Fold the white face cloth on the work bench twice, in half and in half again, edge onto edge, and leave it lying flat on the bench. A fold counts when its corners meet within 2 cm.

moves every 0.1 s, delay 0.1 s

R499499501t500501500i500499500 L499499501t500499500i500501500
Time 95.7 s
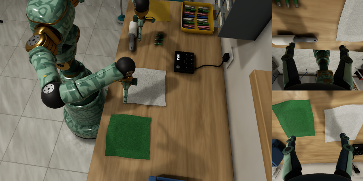C561 R489681349500600500514500599083t500451596i500549597e430647327 L504687439500600500487499401083t500550596i500451597e476652495

R501503502500505500500t500509500i500488500 L499502497500505499500t500490500i500512500
R503508504500513501500t500512500 L500507492499513497500t500488500
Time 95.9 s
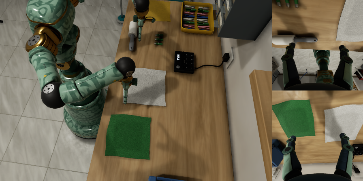C561 R489681349500600500516500599081t500453597i500546597e430647327 L504688438500600500484500401082t500547597i500454597e476653494

R507514507500521502500t500511499i500490499 L501512486499521496500t500489500i500511500
R509519509501528502500t500505500i500499500 L502516481498528495500t500495500i500501500
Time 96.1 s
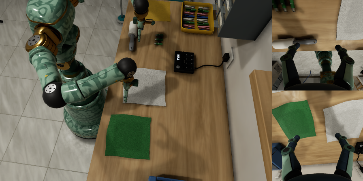C561 R491684350498600500530501595064t500462597i500537597e432648328 L505690435503600499470499405065t500538597i500463597e477654493

R511522509501532502500t500508501i500485500 L503518478497532494500t500492501i500516500
R511523509502534502500t500499500i500497500 L503517478496534494500t500501500i500503500
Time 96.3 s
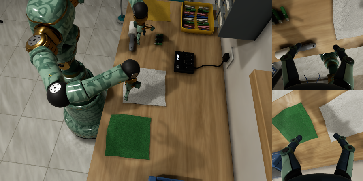C561 R493689352497600501552501586059t500465597i500535597e435650329 L506694430506600495448499414059t500535597i500465598e478656490

R511523510502534502500t500499499 L503516478496534495500t500501499i500501499
R511523510502534502500t500499500i500500499e513507508 L503516478495534495500t500501499i500500499
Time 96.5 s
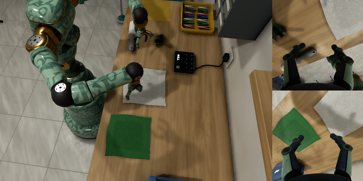C561 R496694354496600504571500570056t500464597i500531597e438651331 L507698425508599491429499430056t500536597i500469597e478658487

R511523510502534501500t500501500i500502500e513505508 L503516477495534496500i500498499
R511522510502534501500i500502500 L503515477494534497500i500498500
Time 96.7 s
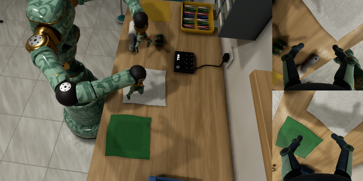C561 R499699356496600506587500550055t500465597i500531597e440652332 L508701420508598485413500450055t500535596i500469597e479661485

R511523509502534501500 L503516478494534498500
R511523509502534501500 L503517478493534498500
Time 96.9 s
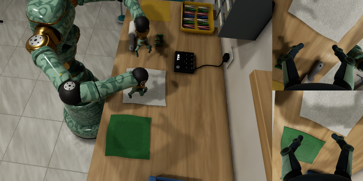C561 R501705358497600509596501527057t500465597i500533597e442655334 L509705415505598479404499473057t500535596i500467597e479664482

R510523510503534500500 L503519478493534499500
R510522510503533499500 L503522478493533500500
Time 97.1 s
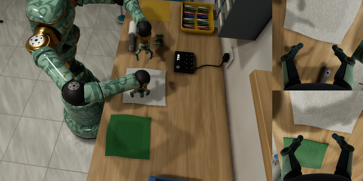C561 R504710360499599511600501502057t500465597i500534597e444657335 L509709410500596473400499498057t500535596i500466597e480667478

R509519508502529499500 L503521480494530500500
R507516507502524500500e507504507 L502517485495525500500
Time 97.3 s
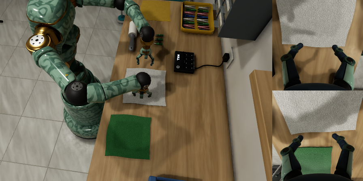C561 R506714361503599513598500480057t500465597i500534597e445659336 L510714405493595469402499520057t500535596i500466597e479670472

R504510505501516500500e507503506 L501511491497516500500
hold
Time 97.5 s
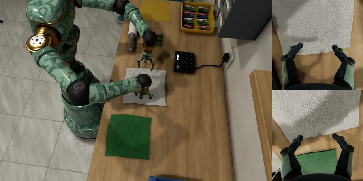C561 R507717362504599513595500467057t500465597i500534597e447660337 L511717403489594468405500532057t500535596i500466597e479672469

hold
hold
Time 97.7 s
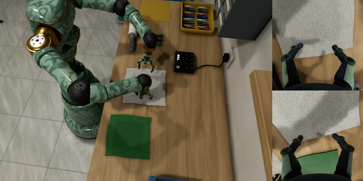C561 R508717362504599513594500466057t500465597i500534597e447660337 L511717402489594468406500534057t500535596i500466597e479672468

hold
L499499501
hold
R498498502
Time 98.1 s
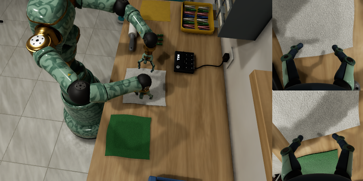C561 R508717362504599513594500467057t500465597i500534597e447660337 L511717402489594468406500533057t500535596i500466597e479672468

hold
hold
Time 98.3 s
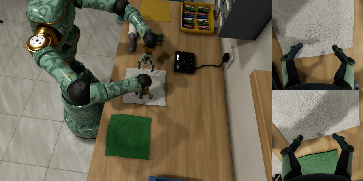C561 R507717362504599513594500467057t500465597i500534597e446660337 L511717402489594468406500533057t500535596i500466597e479672468

R498500502 L499500501
R499504502 L500504502
R500510503500501500500 L500510504500501500500
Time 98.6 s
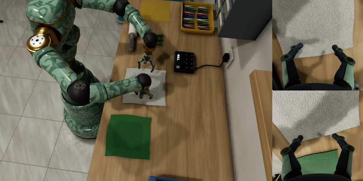C561 R507717363504599513594500467057t500465597i500534597e447660337 L511717402489594468406500533057t500535596i500466597e479673468

R502515504 L500515505
R502518504 L501517504
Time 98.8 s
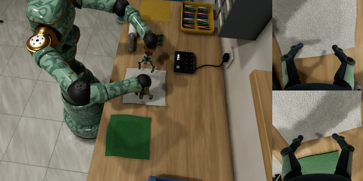C561 R508720363504599513594500466057t500465597i500534597e447662338 L511720403489594468406500534057t500535596i500466597e479674468

R501516503 L501515503
R499513502 L499513502
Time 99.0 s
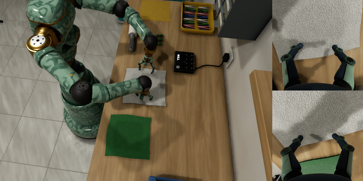C561 R508724364504599513594501466057t500465597i500534597e448664339 L512724404488594468406500534057t500535596i500466597e478676467

R499509501 L499509502
R499506501 L499506502
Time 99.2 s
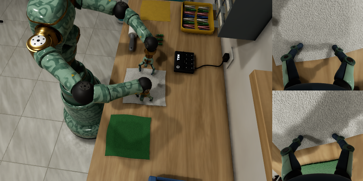C561 R508727364504599513594500466057t500465597i500534597e449665339 L512727404488594468406500534057t500535596i500466597e478677467

R499503502
Rt500501500
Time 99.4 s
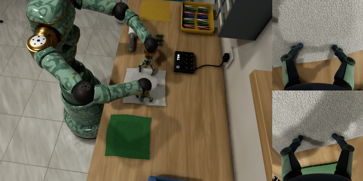C561 R508728364505599513594500466057t500465597i500534597e449665339 L512728404489594468406500534057t500534596i500466597e478677467

R499501501 L499501501
hold
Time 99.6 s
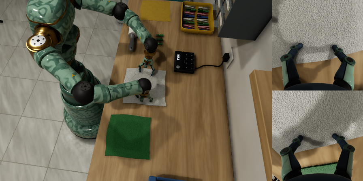C561 R508728364505599513594500466057t500465596i500534597e449665340 L512728404489594468406500534057t500534596i500466597e478677467

Rt500505500i500495500 Lt500495500i500505500
hold
Ri500495500
Ri500494500 Li500505500
Li500506500
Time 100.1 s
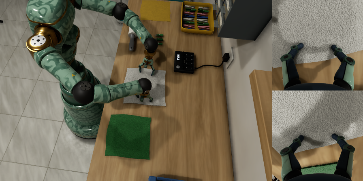C561 R508728364505599513594500466052t500468596i500531596e449665340 L512728404489594468406500534052t500532596i500469596e478678467

Rt500504500 Lt500497500
Rt500503500i500493500 Lt500501500i500506500
Rt500510500i500484499
Rt500516498i500475495 Li500505500
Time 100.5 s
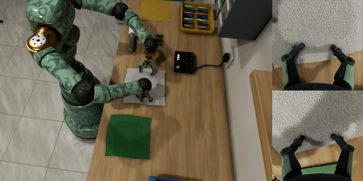C561 R508728364505599513594500466049t500469596i500529596e449665340 L512728404489594468406500534050t500532596i500471596e478677467

Rt500518497i500476494 Li500505500
Rt500518496i500480494 Li500505500
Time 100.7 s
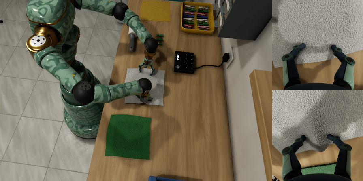C561 R508728364504599513594500466026t500477596i500514594e449665340 L512728404489594468406500534049t500532596i500472596e478678467

Rt500516496i500486495 Li500505500
Rt500512497i500490497 Lt500499500i500501500
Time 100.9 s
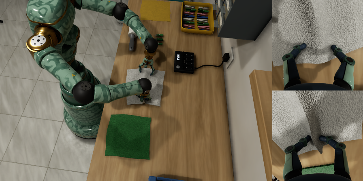C561 R508728364504599513594501466006t500487594i500504591e449666340 L512728404489594468406500534048t500532596i500474596e478678467

Rt500511497i500490497 Lt500492500i500510499
Rt500511496 Lt500486499i500519496
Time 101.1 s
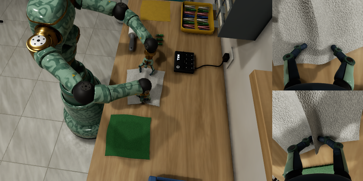C561 R508728364504599513594501466004t500488594i500503592e449665340 L512728404489594468406500534047t500532596i500474596e478677467

Rt500512495i500489495 Lt500482497i500525493
Rt500512495i500488494 Lt500483496i500521492
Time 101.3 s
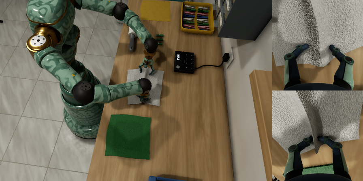C561 R508728364504599513594500466003t500489595i500503592e449665340 L512728404489594468406500534027t500523596i500485595e478678467

Lt500485496i500516494
R499500501 L499500501t500489497i500510497
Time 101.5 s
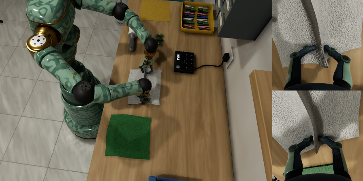C561 R508728364504599513594500466003t500489595i500503592e449665340 L512728404488594468406500534005t500513593i500497590e478678467

Rt500512495 Li500510497
Lt500490497i500511496
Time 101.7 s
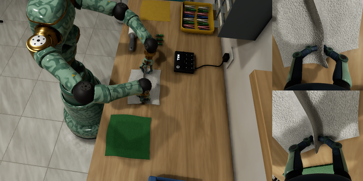C561 R508728364504599513594500466003t500489595i500503593e449665340 L512728404489594468406500534003t500512594i500498592e478678467

Lt500489496
Rt500513495 Li500511495
Ri500487494 Lt500488495i500512494
hold
Rt500513494
Ri500486493
Rt500514494
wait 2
Ri500486492
R499500501
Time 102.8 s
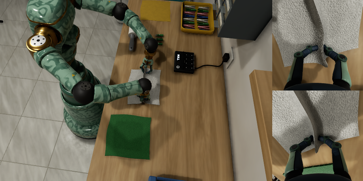C561 R508728364504599513594501466002t500489596i500503593e449665340 L512728404489594468406500534003t500512595i500498592e478678467

L498499501
hold
Rt500514493 Lt500488495
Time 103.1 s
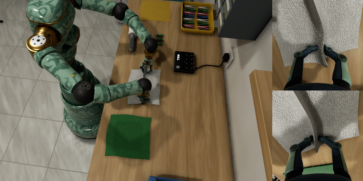C561 R508728364504599513594501466002t500489596i500503593e449665340 L512728404489594468406500534003t500512595i500498593e478678467

R499499501 L499499501i500513493
R499498501 L499498501
R499498501 L499497501
R499498501 Lt500487495
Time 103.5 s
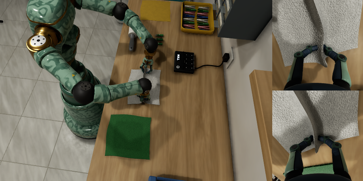C561 R508727364504599513594501466002t500489596i500503593e449665339 L512728404488594468406500534003t500512595i500498593e478677467

L498498501
R498498501 Lt500487494
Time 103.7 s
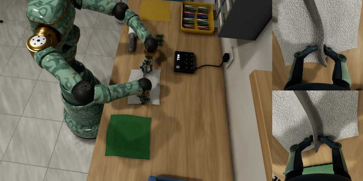C561 R508727364504599513594501466002t500489596i500503593e449665339 L512727404489594468406500534003t500511596i500498593e478677467

Lt500487494i500514492
hold
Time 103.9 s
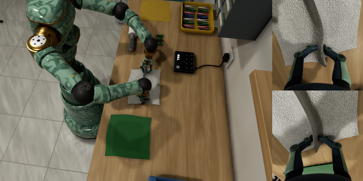C561 R508727364504599513594500466002t500489596i500503593e448665339 L512727404489594468406500534003t500511596i500498593e478677467

hold
L499499501
R500497501499500499500 L499497501
R500494501 L500494500
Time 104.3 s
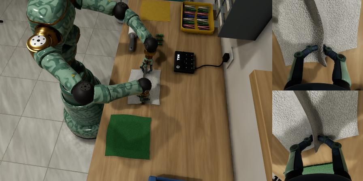C561 R508727364505599513594500466002t500489596i500503593e448665339 L512727404489594468406500534003t500511596i500498593e478677467

R500489501499499498500 L501489501500499498500
R501485500499498496500 L501485501500498497500
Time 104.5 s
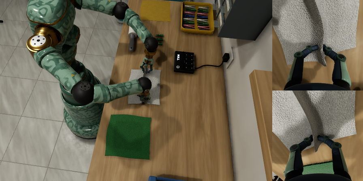C561 R509725364506599512594499466002t500489596i500503593e448664339 L512725404490594468406501534003t500511596i500498593e478676467

R501479500497496494500 L501479501500496495500
R500473500496494491500e494485494 L500473501501494493500
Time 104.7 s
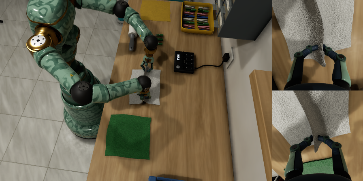C561 R509721364510599511595494469002t500489596i500503593e447662338 L513721404493595468405504531003t500511596i500498593e479674469

R499469501496493488500 L500469502502492490500
R499468501495493487500 L499468502502491489500i500515492
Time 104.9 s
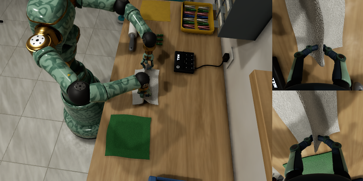C561 R510714363518598509595485474002t500490596i500503594e445658335 L513715404502595469404510526003t500511596i500498593e479670471

R500470500495492485500i500485492 L500470502503491488500t500487494
R501474500495492481500 L501474501504490485500
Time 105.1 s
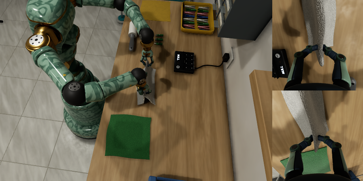C561 R510708363528596506595474480002t500490596i500503594e442656333 L514708404512595472404518520003t500511596i500498594e480666473

R500482500494493479500 L500482501505490484500t500486494i500515491
R497491501495495480500 L498490501505491484500
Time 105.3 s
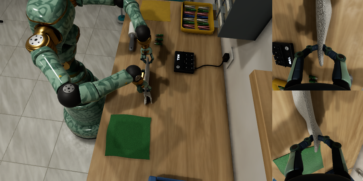C561 R511704363542591504590459487002t500490596i500503594e438655330 L514704404525594477405529513003t500511596i500498594e480662473

R493501501496497481500t500514493i500484491 L494501501505493486500i500516491
R489512502496498483500 L489511502504496488500t500486493
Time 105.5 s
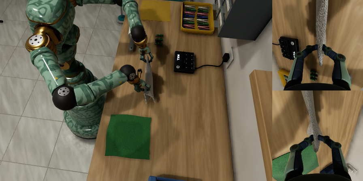C561 R510704363554584503584446490003t500490596i500504594e434657328 L514704404536591482408538510003t500511596i500497594e480661473

R484518503497500485500 L484518503503498489500
R481520503498500486500 L481520503502498489500i500517490
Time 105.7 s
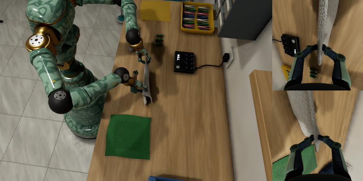C561 R507708364563577502577437492002t500490596i500504595e430660326 L511708405544589485411546509002t500511596i500497595e480662473

R478521503498500486500t500514493 L478520503501498490500
R476521503498500486500 L475520503500499490500
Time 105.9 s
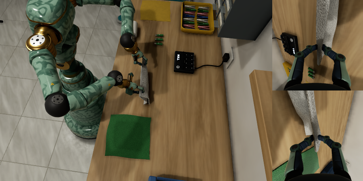C561 R503712364571571501570429492002t500490596i500504595e426663324 L506712405551585487415552508002t500511596i500497595e480664473

R474519503498500486500 L474520504500500491500
R474518503498500487500 L474519504500500491500
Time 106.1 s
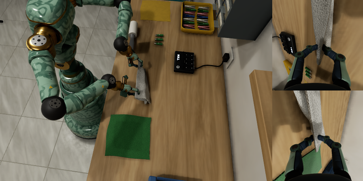C561 R497717364578563500563423493002t500490596i500504595e421667323 L501716405557581487419558508002t500511596i500497595e480667473

R474516504498500489500e487511498 L474516504499500492500
R473514504498500490500i500483490e488508498 L473514504499500494500
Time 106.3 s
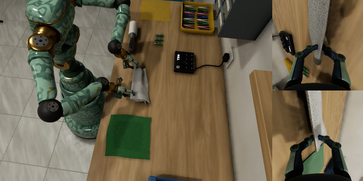C561 R492720365582557499556418494002t500490595i500504595e418669323 L496720406562578487423563508002t500511596i500497595e479670472

R473511503499500492500 L473511504499500495500
R473508503499500495500 L472508503
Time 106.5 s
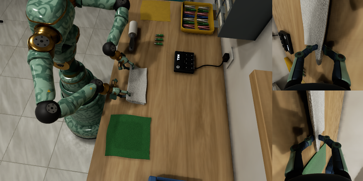C561 R486723366586551499551414494002t500491595i500504595e415671322 L490723407565575486425566508002t500511596i500497595e479673471

R475505503 L475505503
R479503503 L479504503
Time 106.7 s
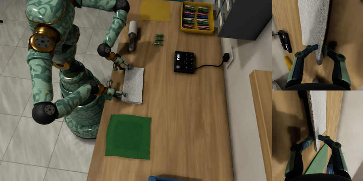C561 R481724366587550499550413495002t500491595i500504595e412671322 L485724407565575486426566508002t500511596i500497595e478675469

R486501502 L486502503500500499500
hold
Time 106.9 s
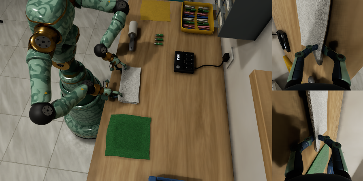C561 R478725366587550499550413495002t500491595i500504595e410671321 L482725407566574486426567508002t500511596i500497595e478676469

hold
hold
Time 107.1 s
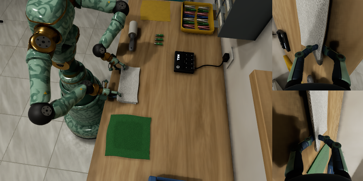C561 R477725366587550499550413495002t500491595i500504595e410671321 L481725407566574486426567508002t500511596i500497595e478676469

R499499501
hold
L498499502
hold
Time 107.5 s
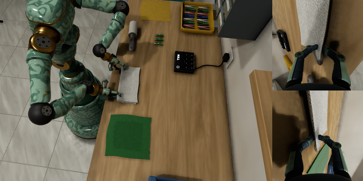C561 R477725366587550499550413495002t500491595i500504595e410671321 L481725407566574486426567508002t500511596i500497595e478676469

L499499502
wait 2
Lt500486494i500516490
